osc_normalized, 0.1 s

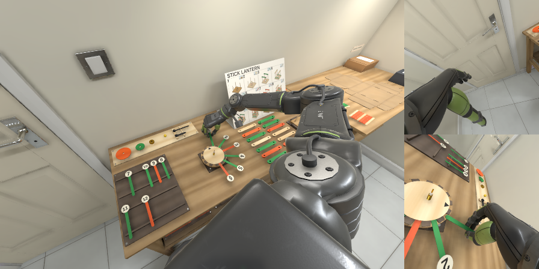R 446 -424 31, 10 1 -100, 55 84 6, 6, tips 15 35 125, 24 55 125, 7 56 125, -10 43 56, -22 42 51. L 324 493 344, 0 0 -100, -100 0 0, 96, tips 15 12 123, 21 -106 124, 4 -106 125, -13 -107 122, -28 -104 102. Base. Head -41 48. Camera 81 -52 607, 50 -44 -74, -66 -75 0

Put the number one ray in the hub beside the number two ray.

[-0.017, 0.013, 0.000, 0.005, 0.006, 0.000, 1.00, 0.000, 0.000, 0.000, 0.000, 0.000, 0.000, 0.000, 0.000, 0.000, 0.000, 0.000, 0.000, 0.000, 0.000, 0.000, 0.000, 0.000, 0.000, 0.000, 0.000, 0.000, -1.00, 0.000, 0.000, 0.000, 0.000, 0.000, 0.000, 0.000, 0.000, 0.000, 0.000, 0.000, 0.000, 0.000, 0.000, 0.000, 0.000, 0.000, 0.000, 0.000, 0.000]
